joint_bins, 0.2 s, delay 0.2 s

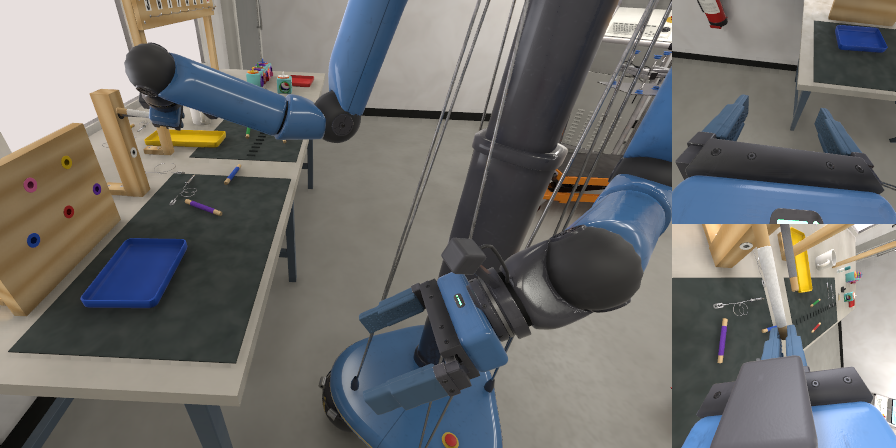R joints 32 11 103 -55 -102 -6, 344 -586 234, -38 -70 -60, -49 -39 78, 11. L joints -5 -17 116 38 -58 124, 460 66 158, 59 -57 -57, -75 -66 -11, 94. Torso joints 815. Base. Camera 663 177 489, -62 -54 -57, -68 73 4

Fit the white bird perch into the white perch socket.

128 129 128 127 129 126 0 128 128 128 128 128 128 255 128 128 128 128
